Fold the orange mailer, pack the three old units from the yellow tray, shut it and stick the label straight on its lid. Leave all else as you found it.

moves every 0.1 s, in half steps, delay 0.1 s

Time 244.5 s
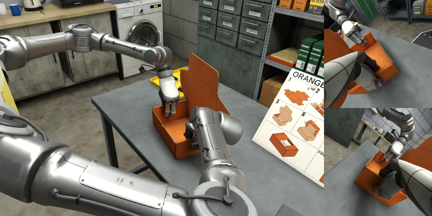C533 R523655426493597521460477589004t517539634i525560635m506559634r489548561e519594312 L502655479496599513463486592010t517461634i526435635m507435635r489454562e414586517

Rt503529487 L497508508t499472488r500500499
Rt503529487 Lt498473488
Rt503529487 L497506506t498475488r500499499
Rt503529487 Lt497475489
Rt503529487 Lt497475489
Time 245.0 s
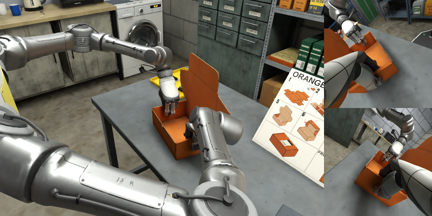C533 R523655426493597521460477589004t517539634i525560635m506559634r489548561e519594312 L502655479496599513463486592004t517458633i526437635m508437634r489454561e414586517

Rt503529487 Lt497476489i497513495r500500499
Rt503529487 Lt496475489
Rt503528487 Lt496475489
Rt503529487 Lt496475489
Rt503528487 Lt496476489
Rt503528487 L497506506498500500500t495476489
Rt503528487 L497504506492500499500t495476489
Rt503528488 L495502507486500496500t495476489
Rt503528488 L495500507479500491500t494476489
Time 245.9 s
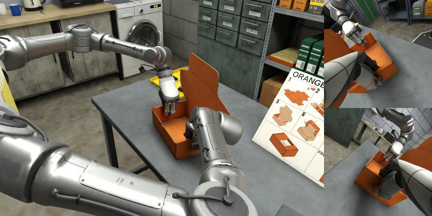C533 R523655426493597522460477589004t517539633i525559635m506559634r489548561e519594312 L501655479496599509463490592004t517458633i525437635m508437635r489453560e412588517

Rt503529488 L497498510473498488500t494476489
Rt503529488 L497496510469498488500t494476489
Rt503529488 L497494508469498488500t494476489
Rt503529487 L497496508475498491500t493476489i498512495
